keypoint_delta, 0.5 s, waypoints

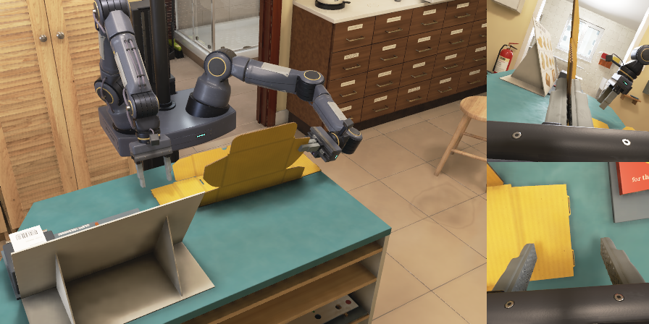R -241 929 1338, 12 96 -23, -89 0 -45, 70. L 185 849 1403, -75 -25 -61, -53 -31 79, 2. Base. Camera 1884, 1 54 84, 100 -2 0

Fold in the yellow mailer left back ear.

L502499491500503492535536459
